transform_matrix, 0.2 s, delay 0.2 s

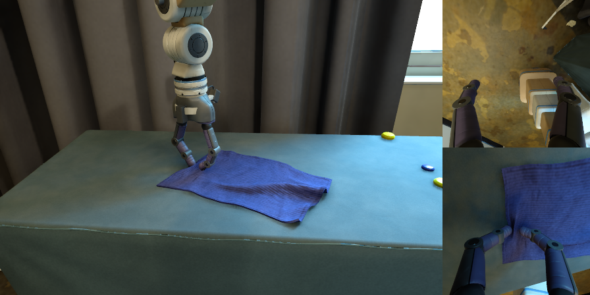R 349 -564 14, -2 -1 -100, -95 -30 2, 12, tips 0 -16 143, 0 13 143. L 559 278 223, 0 0 -100, 0 -100 0, 126, tips 0 75 146, 0 -74 147. Camera -123 -257 320, 71 -56 -44, -63 -78 -3
right matrix: 0.302 -0.953 -0.017 0.349 -0.953 -0.302 -0.007 -0.564 0.002 0.018 -1.000 0.014; gripper: 0.012; thumb: 0.000 -0.016 0.143; index: 0.000 0.013 0.143
left matrix: 1.000 0.000 -0.003 0.559 0.000 -1.000 0.003 0.278 -0.003 -0.003 -1.000 0.223; gripper: 0.126; thumb: 0.000 0.075 0.146; index: 0.000 -0.074 0.147

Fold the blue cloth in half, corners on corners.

right matrix: 0.302 -0.953 -0.005 0.384 -0.953 -0.301 -0.038 -0.554 0.035 0.016 -0.999 0.014; gripper: 0.016; thumb: 0.000 -0.016 0.144; index: 0.000 0.016 0.146
left matrix: 1.000 0.000 -0.002 0.559 0.000 -1.000 0.002 0.279 -0.002 -0.002 -1.000 0.223
